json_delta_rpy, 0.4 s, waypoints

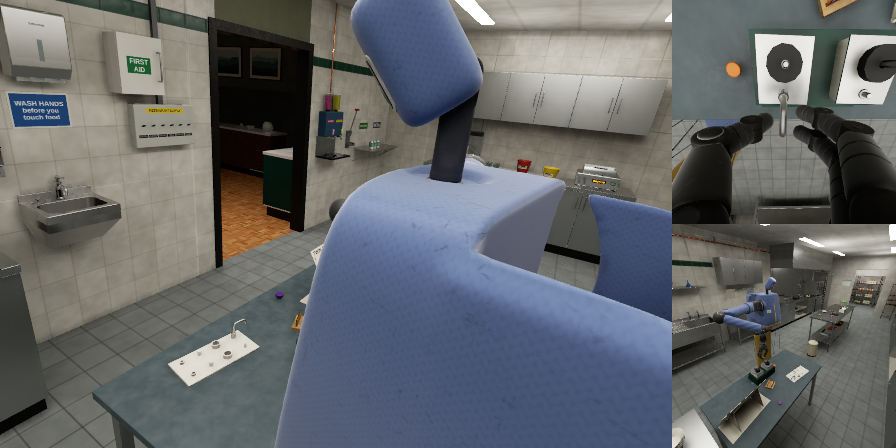R 519 -429 217, -5 -2 -100, 10 -100 2, 27, tips 0 -26 176, 15 24 178, -15 24 178. Base. Camera -133 421 921, 60 -72 -34, -75 -66 8

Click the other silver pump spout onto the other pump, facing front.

{"arm": {"position": {"x": 0.1, "y": -0.4, "z": 62.6}, "rotation": {"roll": 1.1, "pitch": -2.5, "yaw": 0.0}, "thumb": {"thumb_x": 0.0, "thumb_y": -0.1, "thumb_z": 0.0}, "index": {"index_x": 0.0, "index_y": 0.1, "index_z": 0.0}, "middle": {"middle_x": 0.0, "middle_y": -0.2, "middle_z": -0.3}}}
